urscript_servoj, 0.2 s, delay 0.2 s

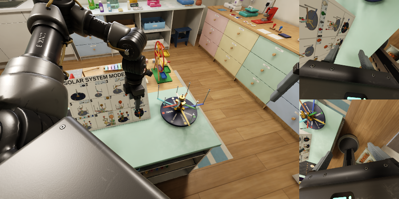R joints 156 10 -133 109 -41 52 -173, 441 -120 471, 0 0 -100, 0 -100 0, 110. L joints 114 49 -125 124 -72 8 -45, 411 355 197, -8 4 -100, -43 -90 0, 61. Torso joints 748. Base. Head 36 48. Camera 114 46 682, 54 39 -74, 59 -81 0
servoj([2.7178, 0.1678, -2.3256, 1.9051, -0.7233, 0.9157, -3.0123]) # right
rq_move(0) # right
servoj([1.9959, 0.8605, -2.1880, 2.1707, -1.2509, 0.1313, -0.7880]) # left
rq_move(113) # left
set_torso([0.748])
set_base([0.000, 0.000, 0.0000])
set_head([0.6288, 0.8386])

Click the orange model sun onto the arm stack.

servoj([2.7137, 0.1687, -2.3240, 1.9125, -0.7215, 0.9056, -3.0068]) # right
servoj([1.9225, 1.1502, -2.2990, 2.2749, -1.2448, -0.0318, -0.5665]) # left
set_torso([0.751])
set_base([0.000, 0.000, -0.0003])
